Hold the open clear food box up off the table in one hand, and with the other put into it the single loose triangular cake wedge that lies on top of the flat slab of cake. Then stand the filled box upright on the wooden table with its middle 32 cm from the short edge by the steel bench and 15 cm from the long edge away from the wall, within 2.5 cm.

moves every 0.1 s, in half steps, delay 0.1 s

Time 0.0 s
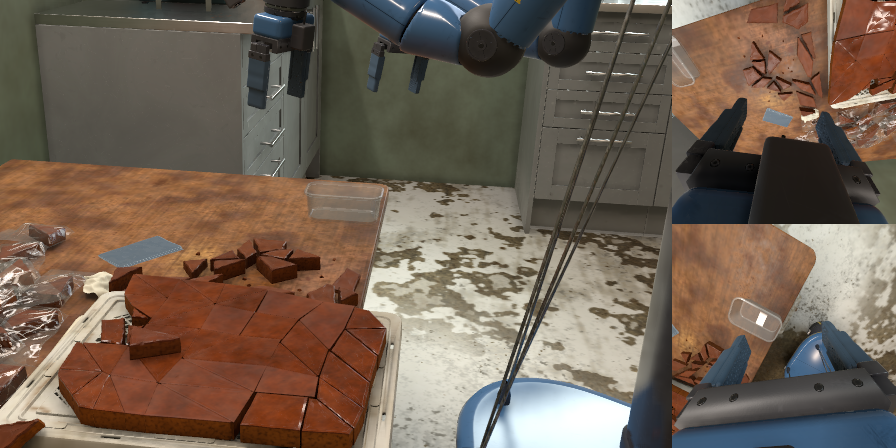C521 R530594664484599505586511549094e602559618 L477576558490599505448499415094e552546525

hold
R499494494501504502500 L494496485499504498500
R497484483502512503500 L484492461496508498500
R498478476504518502500 L473488437492514498500
R498478476504520502497 L466486420489520497500
R496480477503520505500 L462486413488526495500
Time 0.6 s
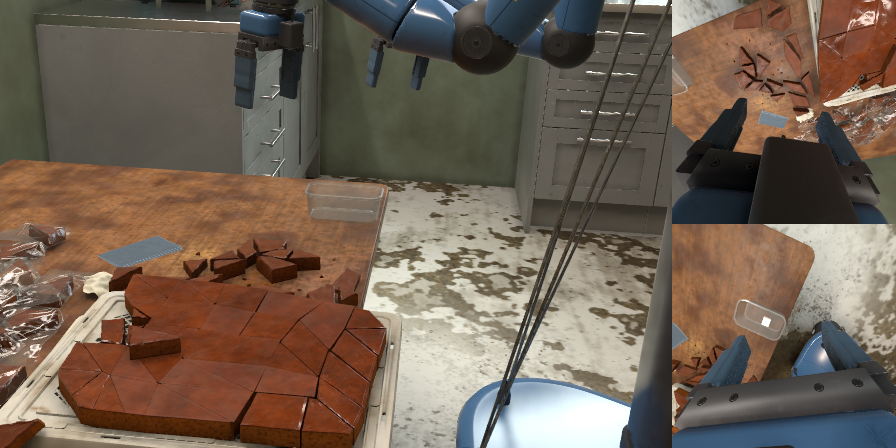C521 R530590661483598508590512541091e603559616 L473574548492600501441496419094e549545523

R497482479503520505491 L462486413487528494497
R498484480503520505500 L463488415485528494500
R496484481502520503488 L465490419484528493500
R496484481504520502500 L467488422484528493500
R498484480505520504487 L470486423484530493495
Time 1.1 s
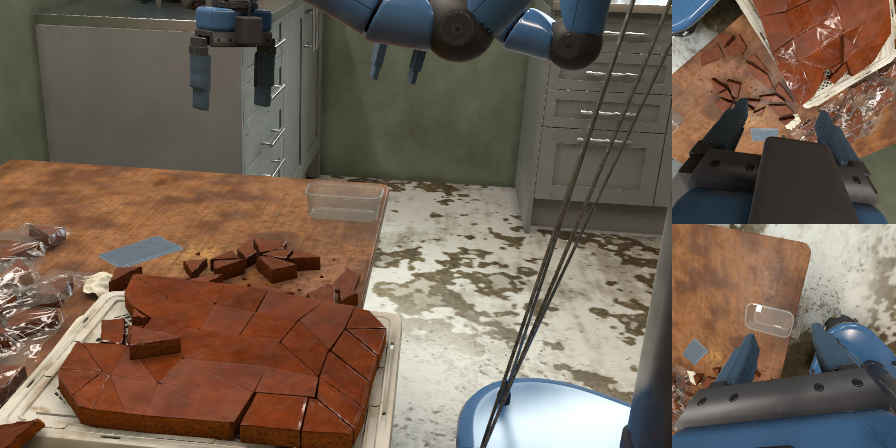C521 R529586655481597515596515523070e606559614 L463571525497599490422492438091e540540517

R498486480503520505500 L470488423486530492500
R498486480503520505488 L469490421485528490497
R498486480502520503500 L468490419483528491500
R497486479504520502488 L467492418485528490500
R496486477505520504500 L463494415486528492500
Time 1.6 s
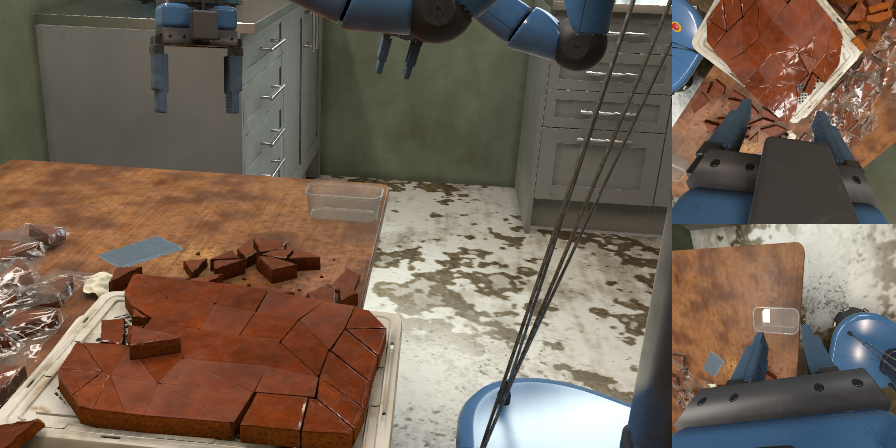C521 R528582650481596522598518505039e608559613 L454568503501597476407492464083e531533511

R497488474503520505500 L464496412488526491500
R497490474502518503500 L468498419490520490500
R497492474502516503500 L473500432492514493497
R495498475502512503500 L480502449494508494497
R495504480501506502500 L485502462498504497497
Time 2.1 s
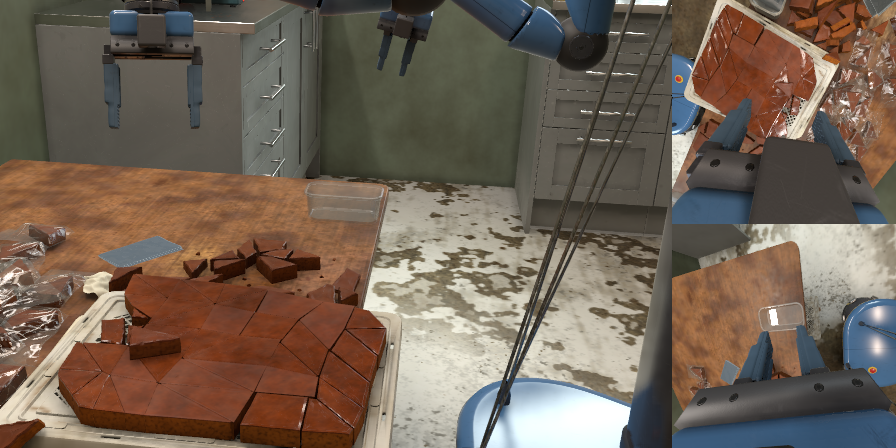C521 R527579643481594528597522489034e608559613 L445568481504594467402498482083e523524504

R498504488500502500500 L490502478499500498497
L497502490500500500497
hold
L501498502
hold
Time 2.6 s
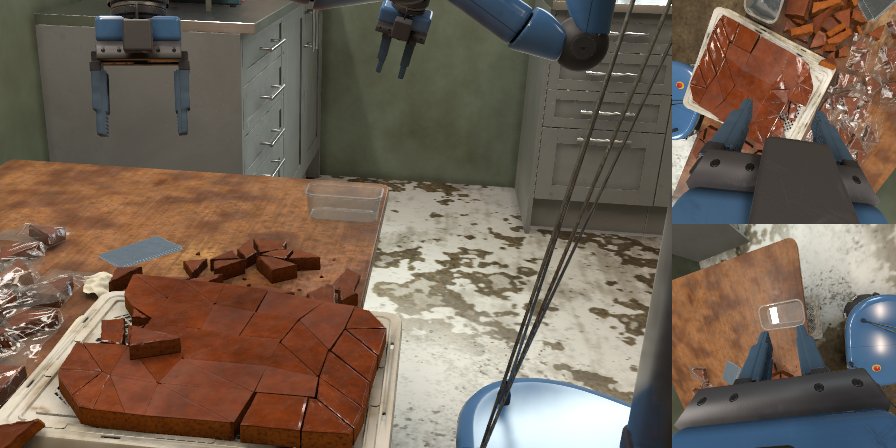C521 R527580640482594529597523487034e608559613 L444569477505594467401500483080e520520501

hold
hold
R500502500 L500502500
R500510500e498510501 L500510500e498508501
R500522500e498524501 L500520500e498522501
R500532500e498534501 L500532500e500534500
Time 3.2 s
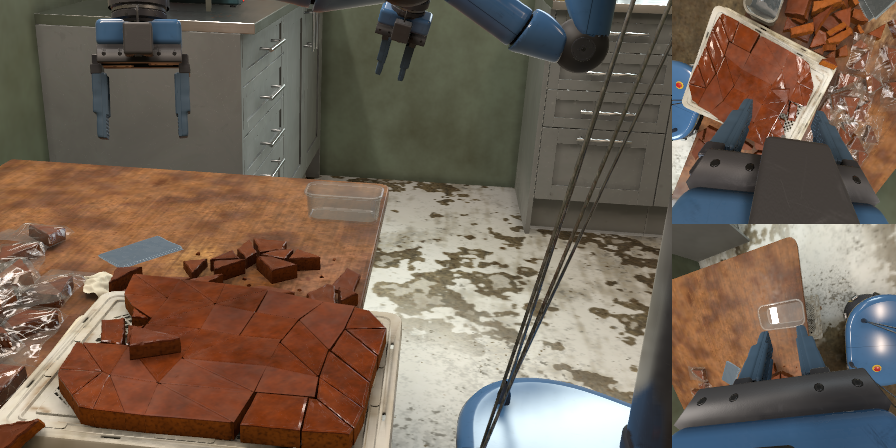C521 R526582640482594529597523487034e608560613 L444570477505594467401500483080e520521502

R500538500e500538500 L500540500e500538500
R500548500e504540500 L500548500e500540500
R500550500e504540500 L500550500e500540500
R502544499e502540499 L502544499e500540500
R500540500e500540500 L502538499e500540500
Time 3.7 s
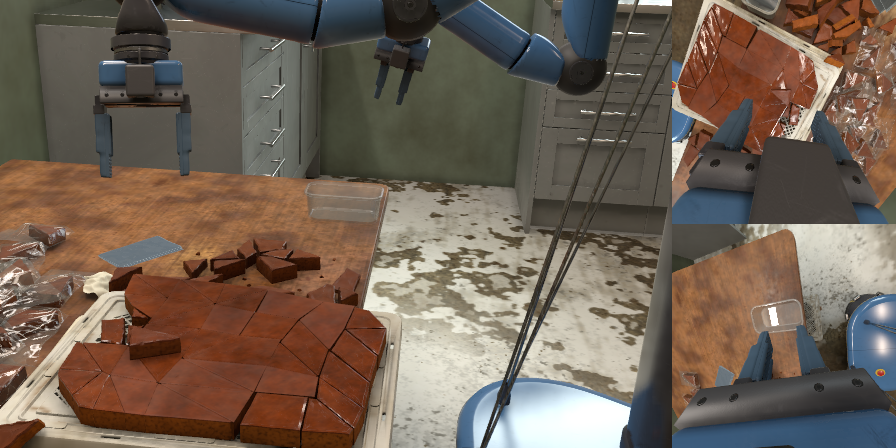C521 R526594641482594529597523487034e609570612 L444583477505594467401500483080e520531502

R501536502e498540501 L500536500e498538501
R501536502e498540501 L500538500e498538501
R500536500e498540501 L501536502e498540501
R500540500e500540500 L501538502e500540500
R500538500e500540500 L500538500e498538501
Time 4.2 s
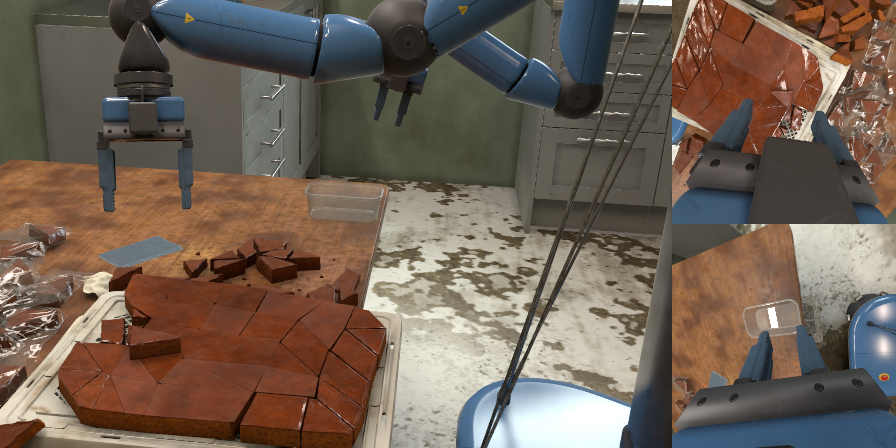C521 R526604641482594529597523487034e609581612 L444593478505594467401500483080e520542501

R502540499e500540500 L502540499e500538500
R502538499e498540501 L502538499e500538500
R500538500e498540501 L500538500e498538501
R500538500e498540501 L500538500e498538501
R500540500e500540500 L500538500e500538500
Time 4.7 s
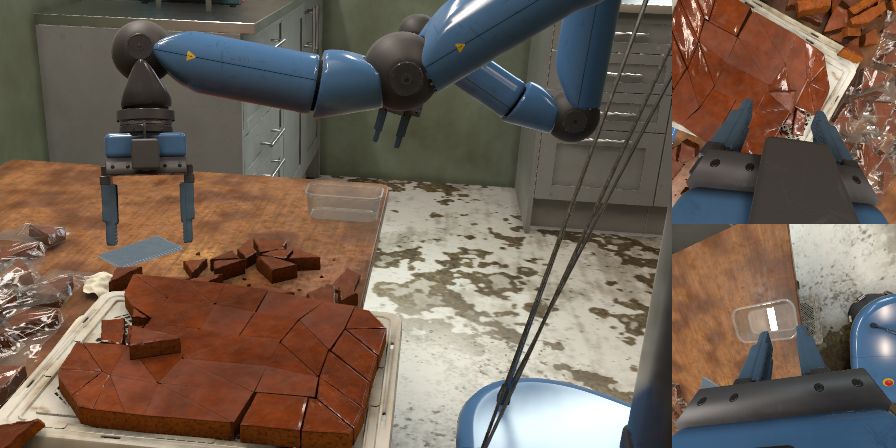C521 R526615641482594529597523487034e609592612 L444604477505594467401500483080e520553501

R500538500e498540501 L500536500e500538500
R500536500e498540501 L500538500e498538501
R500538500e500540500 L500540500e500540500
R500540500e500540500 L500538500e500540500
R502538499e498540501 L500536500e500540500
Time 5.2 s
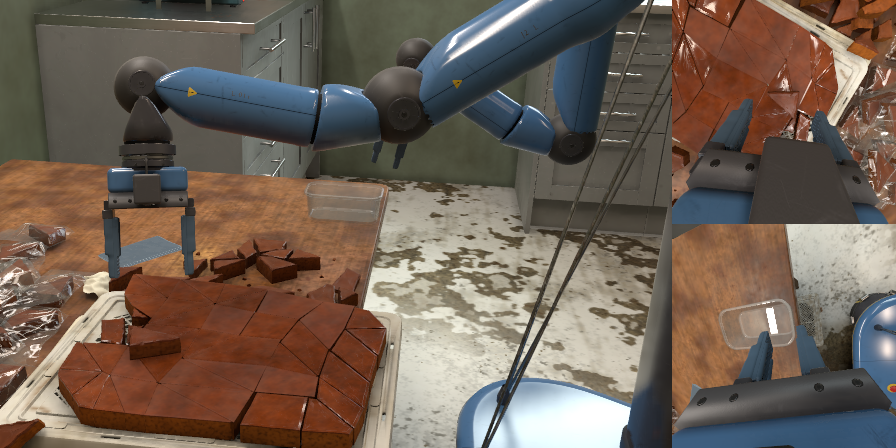C521 R526626641482594529597523487034e609603612 L444615477505594467401500483080e520564502

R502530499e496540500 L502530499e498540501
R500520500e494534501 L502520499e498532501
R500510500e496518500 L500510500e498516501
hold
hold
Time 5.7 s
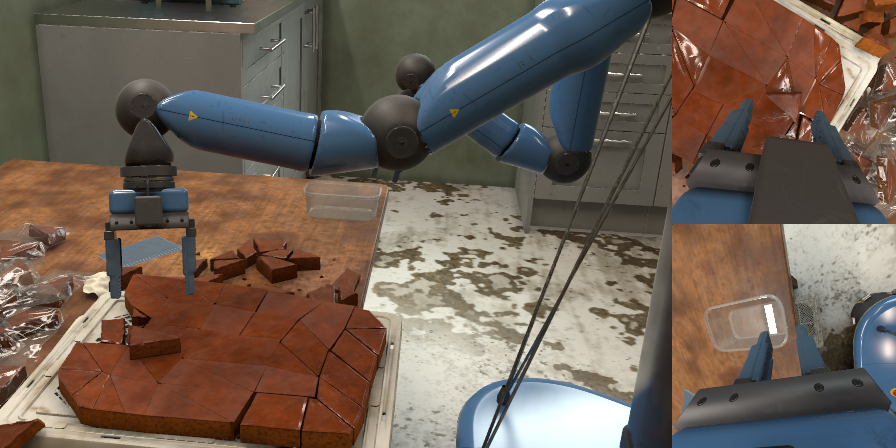C521 R526632640482594529597523487034e608612613 L443621477505594467401500483080e520573501

hold
hold
R494504517
R487506533
R483506542
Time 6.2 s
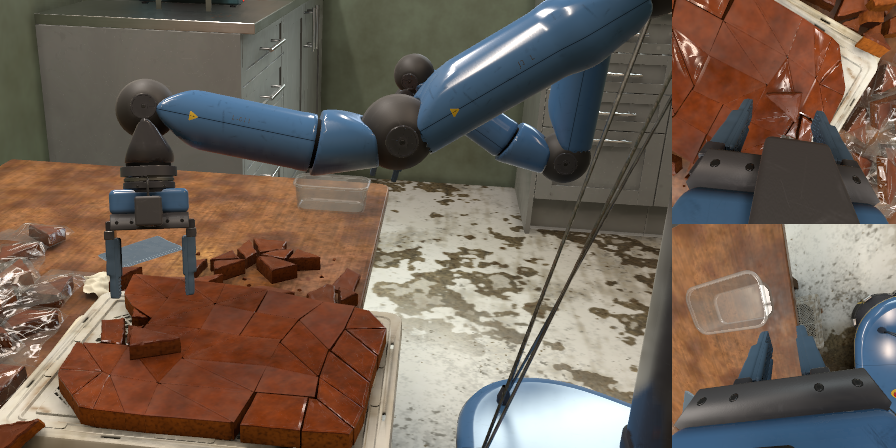C521 R525633643482594529597523487034e608612613 L444621477505594467401500483080e520572501

R483506542
R486506536
R489504525
R495502512
hold
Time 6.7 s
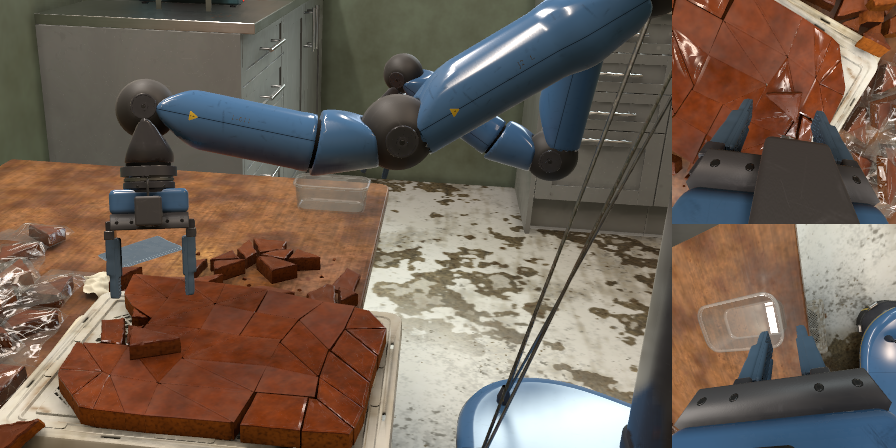C521 R522634652482594528597523487034e602611614 L444621477505594467401500483080e520572501

hold
R492512514500500500497 L502520496499498498500
R485526527 L504540491499496498497
R486542524 L502552487
R491550517 L501554486500498500500
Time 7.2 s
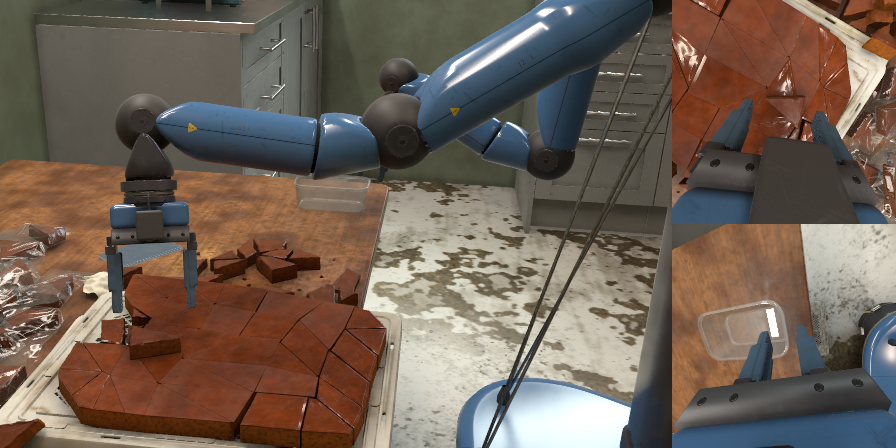C521 R519638656482594528597523487031e601611615 L444627476507594466402501481079e520572501

R494546510500500500497 L502548487500498500497
R495538507 L502538492
R497528506501500502497 L502526495501500502497
R498518505 L502518495
R501508502500500500497
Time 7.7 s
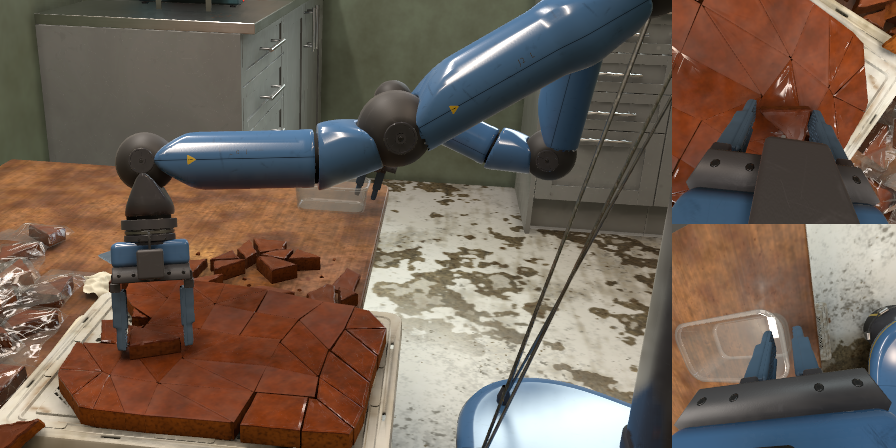C521 R518649658482594528597523487025e602611615 L444638474507594466402500481071e519571500

L502502499
R500498500500500500497 L500500500500500500497
hold
R500500500500500500497 L500500500500500500497
R500500500
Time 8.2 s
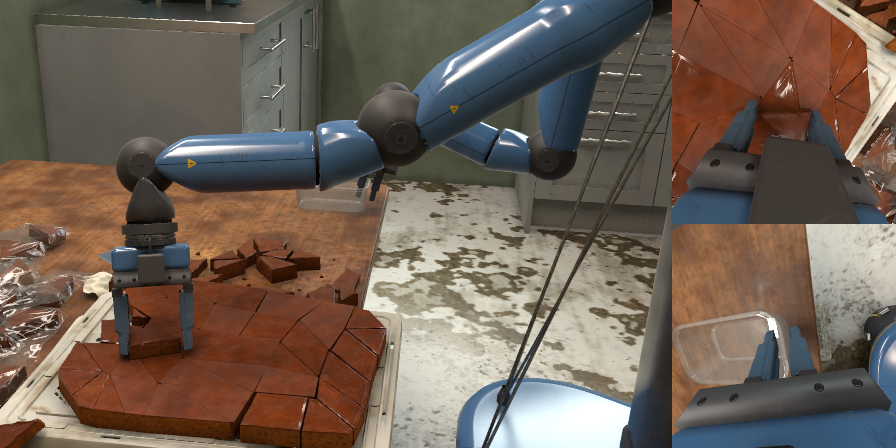C521 R518649658482594528597522487016e602611615 L444639473507594466402500480065e519571499

R500500500500500500497 L500498500500500500497
hold
R500500500500500500497 L500500500500500500497
hold
L500500500500500500497
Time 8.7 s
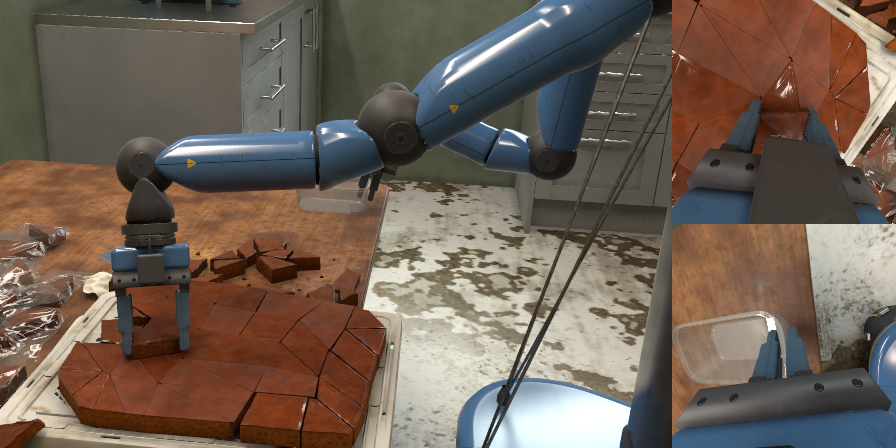C521 R518650658482594528597522487012e602611615 L444639473507594467402500481059e519571499

hold
hold
hold
R499478498 L502474503
R497458495 L502452508
R490452487 L506448519500500500497
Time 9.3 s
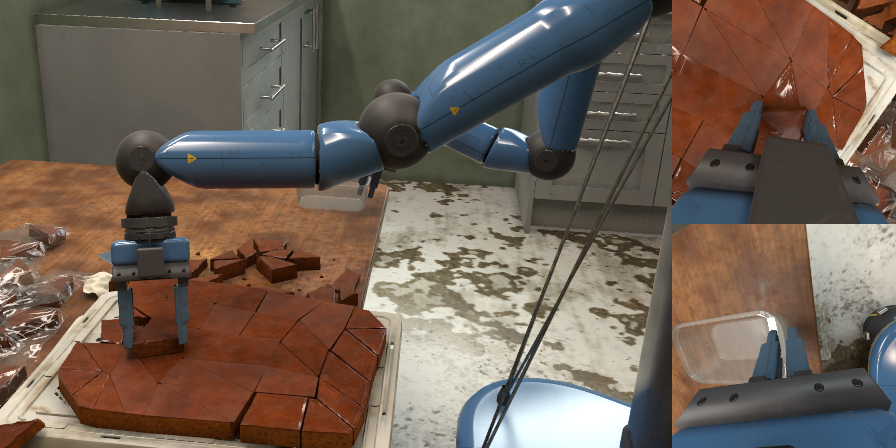C521 R518646658482594528597522487012e602611615 L444635474507594467402500480056e519571500

R485458481 L509454525500500500497
R488474486 L505472518500500500497
L501492506500500500497
hold
hold
hold
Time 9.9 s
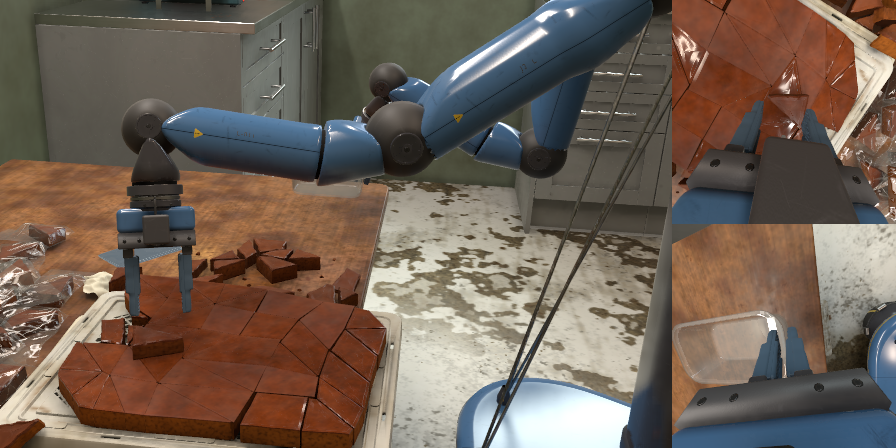C521 R515639655482594528597522487012e598611616 L446627478507594467402500481053e522575502

hold
L499498498500500500525
L498496497500500500527
L498494497500498500500
L498494497
L498496497
L498496497500498500500
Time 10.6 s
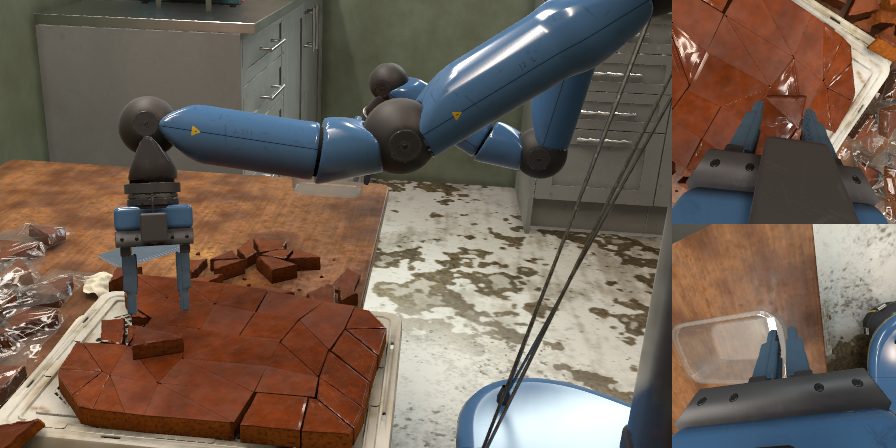C521 R515640655482594528597522487012e598611616 L445626477507594467402500480053e521573501

hold
hold
hold
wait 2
L502522495500500500497
L503544489500500500496
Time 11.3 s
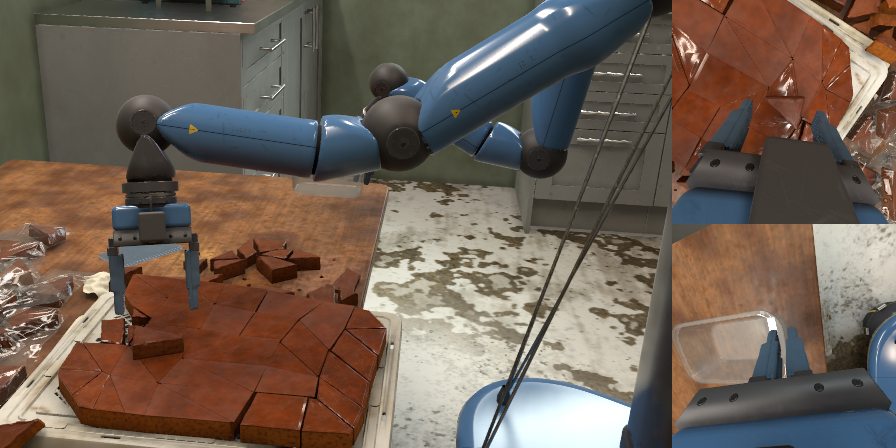C521 R515640655482594528597522487012e598611616 L445626476507594467402500479080e520573501

L504548486
L501542490
L502532492500500500497
L502520495
L501510497500500500497
